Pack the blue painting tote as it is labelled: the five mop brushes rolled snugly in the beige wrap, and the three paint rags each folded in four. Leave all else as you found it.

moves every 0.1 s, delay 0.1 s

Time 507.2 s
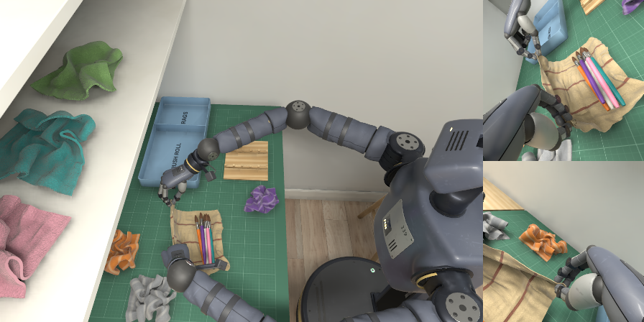C552 R439741403480594474408473473000t516542623i523555625m506555624r490542558l478541552e543692454 L453749349488599497526500403000t516458622i523443624m507442624r490457556l478458551e528701285

R513505500502503504500 L509499499
R512506500502503503500e507486508 L508499499
R513507500501503503500e506487507 L508500500500501500500
R513507500501503503500e507496509 L508499499
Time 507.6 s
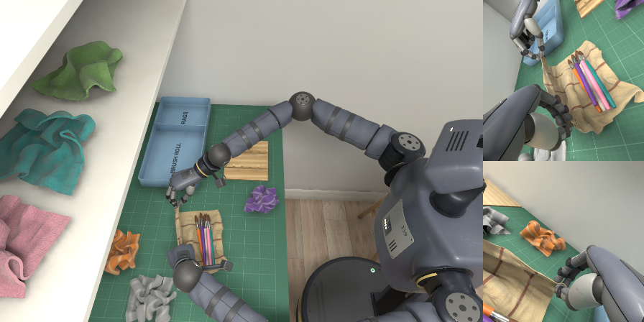C552 R445743403473594478408468476000t516542623i523555625m506555624r490542558l478541552e546686459 L456749349488599497525500403000t516458622i523443624m507442624r490457556l478458551e529701281

R513506500502503504500e506506510 L509499500500501500500
R513507499502503504500e507512511 L509499500
R512506499501503504500 L508500499500501500500
R512505499501503504500 L509501499
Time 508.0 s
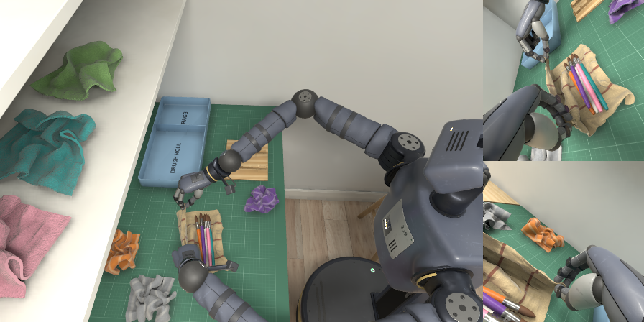C552 R450746403467593481409464479000t516542623i523555625m506555624r490542558l478541552e549687463 L460748349488599497524500403000t516458622i523443624m507442624r490457556l478458551e530701277

R511503500501502504500 L509501499500501500500
R511502500501501503500 L509501499500501500500
R511503499500501503500 L510501499500501499500
R511503500500502504500 L510501499500502499500
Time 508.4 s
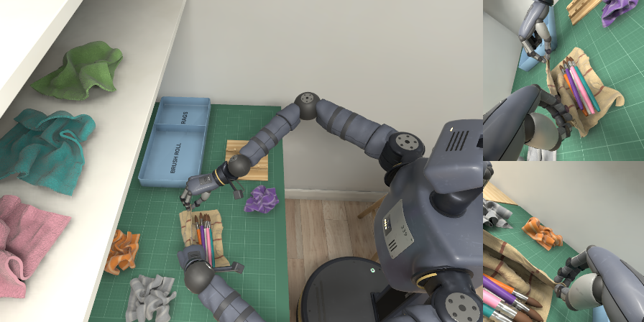C552 R455748403462591483411459481000t516542623i523555625m506555624r490542558l478541552e553694467 L464749349488599497522500402000t516458622i523443624m507443624r490457556l478458551e531702274

R511503500501502504500 L509501499
R511503500501501503500 L509501499500501500500
R511503499500501503500 L510501499500501500500e503498492
R511503499500501504500 L510501499500501500500e503498492
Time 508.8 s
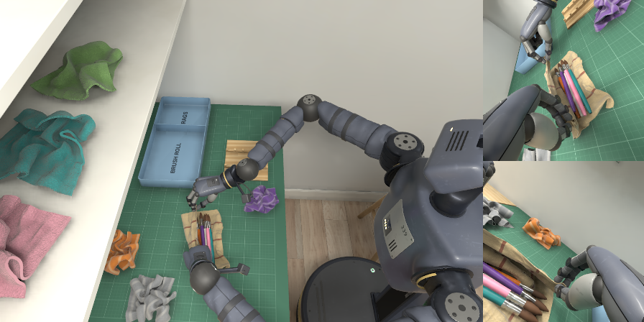C552 R459749402457589485413454483000t516542623i523555625m506555624r490542558l478541552e556699470 L468749348488599497520500402000t516458622i523443624m507442624r490457556l478458551e532702271

R511503500500501504500 L509501499500501500500e503500493
R510504500501502503500 L508502499500501500500e503499493
R509503499501502503500 L508502499500501500500e502501495
R509504499501501503500 L507502499500502500500e502502496
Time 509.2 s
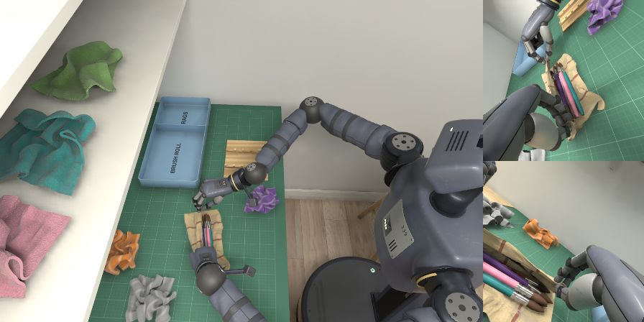C552 R464750402452586486415450485000t516542623i523555625m506555624r490542558l478541552e559703473 L472750348488599498518500402000t516458622i523443624m507442624r490457556l478458551e534702268

R508503500501501503500 L507503499
R507504500501501502500 L506503499
R507503499500501502500 L506503499500501500500
R507504499501501503500 L506503499
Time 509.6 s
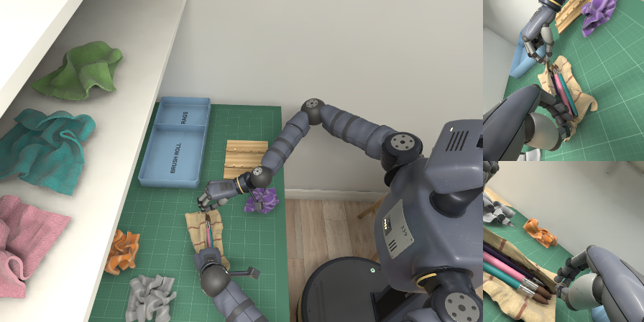C552 R467752402448585488417447486000t516542623i523555625m506555624r490542558l478541552e561706474 L475751348488599498517500401000t516458622i523443624m507442624r490457556l478458551e534703266

R507504500501502503500 L507503500500501500500
R507504500501502503500 L507502500
R506503500 L506502499500501500500
R504502499500500501500 L503502499
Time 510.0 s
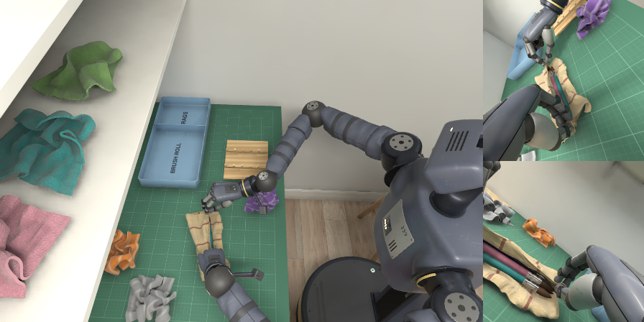C552 R470753402444582491419443487000t516542623i523555625m506555624r490542558l478541552e562710474 L477752348488599498515500401000t516458622i523443624m507442624r490457556l478458551e535703264

hold
hold
hold
hold
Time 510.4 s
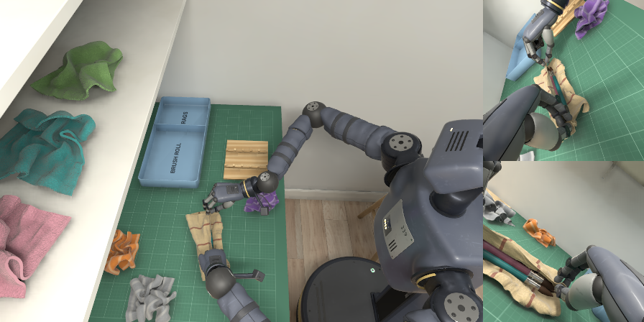C552 R470754402444582490419443487000t516542623i523555625m506555624r490542558l478541552e563710474 L478753348488599498515500401000t516458622i523443624m507442624r490457556l478458551e536704264

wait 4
R501500500
Re499497500
hold
hold
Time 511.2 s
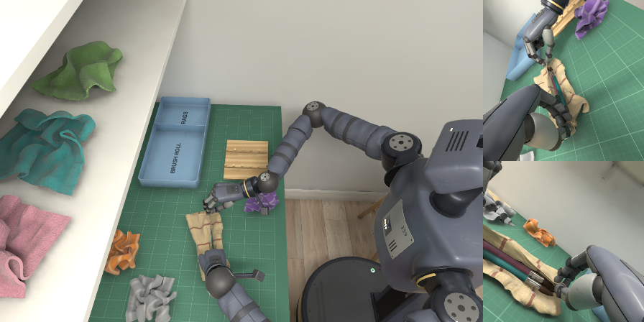C552 R470754402444582490419443487000t516542623i523555625m506555624r490542558l478541552e563710474 L478753348488599498515500401000t516458622i523443624m507442624r490457556l478458551e536704264

hold
hold
R502502500500501501500 L502501500
R504503500500500502500 L504503499500501500500
R504504500500500502500 L505504499
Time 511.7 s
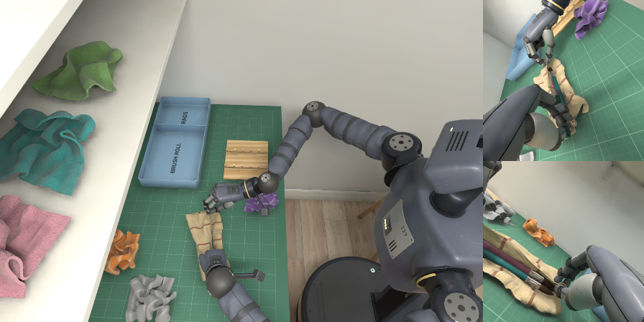C552 R471754402443582491419442487000t516542623i523555625m506555624r490542558l478541552e563710474 L478753348488599498514500401000t516458622i523443624m507442624r490457556l478458551e536704264

R504504500500500502500 L504504500
R505504500 L504505500
R504504500499500501500 L504504500500501500500
R504504500499500501500 L503504500
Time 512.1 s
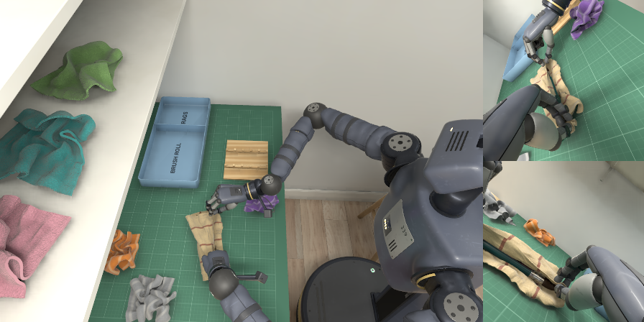C552 R473756402441580490421440487000t516542623i523555625m506555624r490542558l478541552e564712475 L480755347488599498513500401000t516458622i523443624m507442624r490457556l478458551e536705263

R504505500500500502500 L502504499
R503505500 L502505499
R503505500 L502504500
L502503500
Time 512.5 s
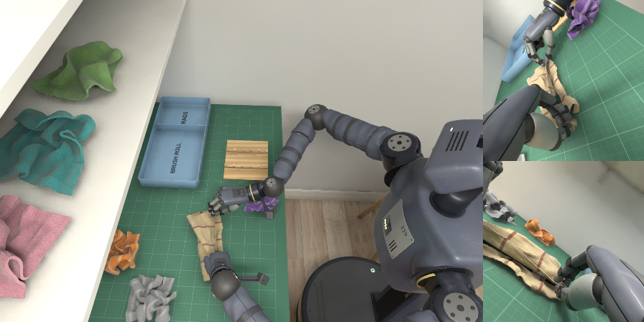C552 R474758402440579490422439487000t516542623i523555625m506555624r490542558l478541552e566714475 L481757347488599498513500401000t516458622i523443624m507442624r490457556l478458551e537706262

hold
hold
hold
R500500502499499500500 L500499502
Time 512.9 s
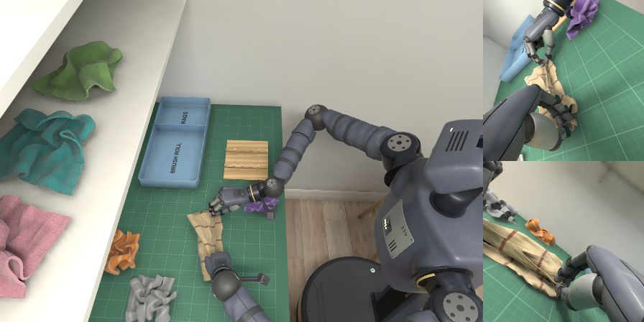C552 R474758402440579490422439487000t516542623i523555625m506555624r490542558l478541552e566715475 L481758347487599498513500401000t516458622i523443624m507442624r490457556l478458551e537706262

R499500505498497499500 L500499504
R499500507498496498500 L501500505
R499499507498497498500 L501500506
R499499506498497498500 L501500506
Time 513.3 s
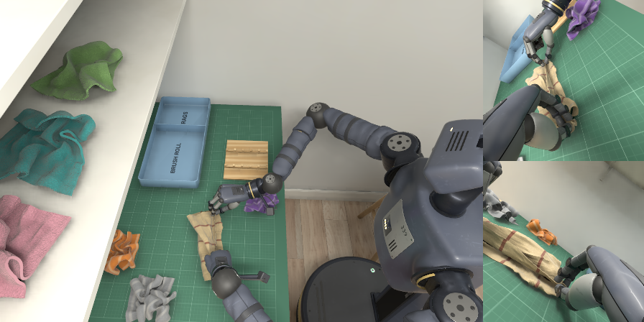C552 R474758404442580486421440486000t516542623i523555625m506555624r490542558l478541552e567714477 L482758349488599498513500401000t516458622i523443624m507442624r490457556l478458551e537706263

R499499505498497498500 L501500505
R499500504
R500500502499499499500
hold
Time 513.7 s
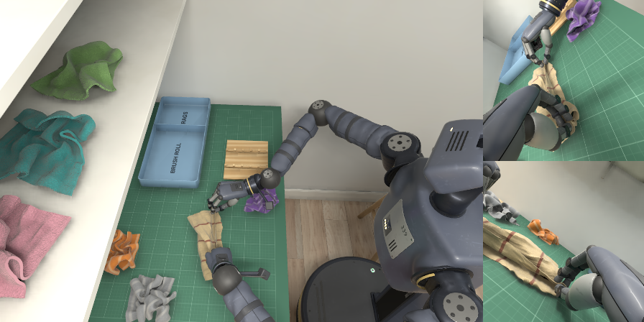C552 R474758405444581482421441484000t516542623i523555625m506555624r490542558l478541552e569712478 L482758351488599498513500401000t516458622i523443624m507443624r490457556l478458551e536706264

hold
hold
Lt500498500
Lt500503501i500498501m500498501r500502502l501501502
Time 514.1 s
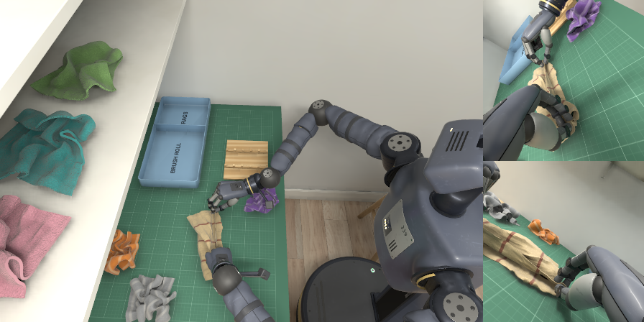C552 R474758405444581481420442484000t516542623i523555625m506555624r490542558l478541552e569712479 L482758351487599498513500401000t516458622i523443624m507443624r490457556l478458551e536706264

Lt500511502i500494501m500494501r500501505l501503504
Lt500514502i500491501m500492501r500502509l500501505
Lm500493501l500501504
Lt500507501r500501505
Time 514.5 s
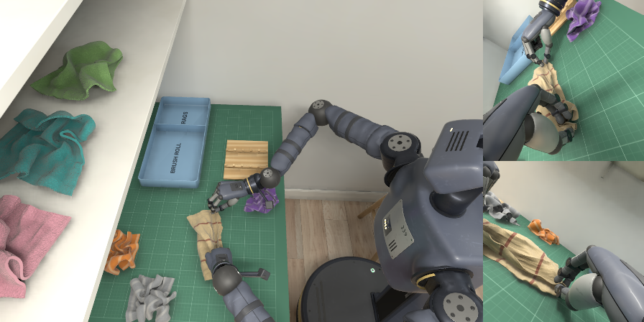C552 R474758405444581481420442484000t516542623i523555625m506555624r490542558l478541552e569712479 L482758351488599498513500401017t515468624i523436625m507436625r490459562l478460555e536706264

Lr500500502l500500502
Lr500500502
Ll501500502
hold
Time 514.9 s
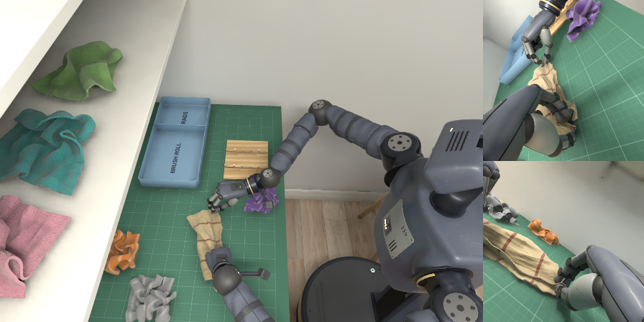C552 R474758405444581481420442484000t516542623i523555625m506555624r490542558l478541552e569712479 L482758351488599498513500401024t515473625i523434625m507434625r490459566l478460558e536706264

hold
Ll500501501
hold
L500498500
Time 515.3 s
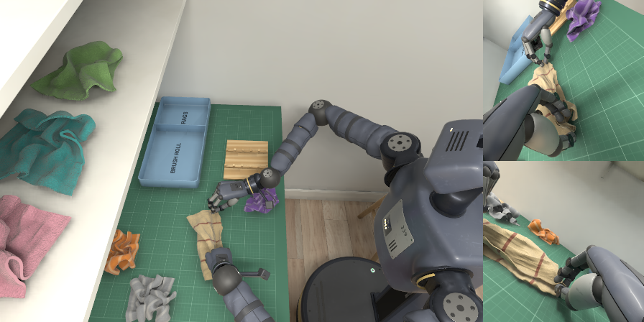C552 R474758405444581481420442484000t516542623i523555625m506555624r490542558l478541552e569712479 L482758351488599498513500401024t515473625i523434625m507434625r490459567l479461559e536706264

L500496500501499499500
L501494500501498499500t500501500i500499500m500499500
L501494499501497500500
L501494499501497500500m500499500
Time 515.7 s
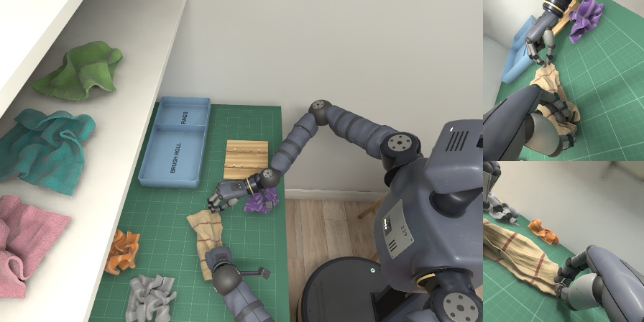C552 R474758405444581481420442484000t516542623i523555625m506555624r490542558l478541552e569712479 L482756351488599499515501401025t515473625i523433625m507433625r490459567l478461559e536706264

L500494500502498500500
L500494500502498500500t500501500i500499500m500499500e501494496
L501494499501498499500e500495498
L500493501502495499500e501496497
